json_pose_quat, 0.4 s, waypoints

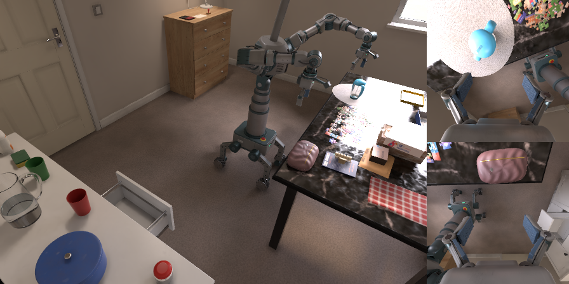R 409 -474 1071, 0 0 -100, 0 -100 0, 96. L 544 369 987, -1 0 -100, -46 -89 0, 96. Base. Camera 661 -1685 1735, -42 65 -64, 83 56 3
{"right": {"position": [0.409, -0.474, 1.071], "rotation": [0.000, -1.000, 0.000, 0.001], "gripper": 0.096}, "left": {"position": [0.544, 0.369, 0.987], "rotation": [0.000, -0.972, 0.235, 0.006], "gripper": 0.096}, "base": [0.000, 0.000, 0.000]}

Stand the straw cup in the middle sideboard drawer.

{"left": {"position": [0.597, 0.387, 0.954], "rotation": [0.003, -0.932, 0.362, 0.002]}}
